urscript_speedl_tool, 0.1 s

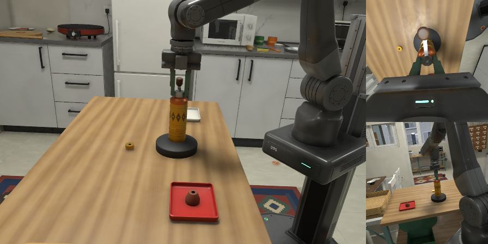R 4 258 837, 0 100 0, 100 0 2, 29. Camera 452, 2 39 92, 100 -6 0

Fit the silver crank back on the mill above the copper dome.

speedl(in_tool([0.000, 0.000, 0.000, 0.00, 0.00, 0.00]), a=5)
rq_move(152)
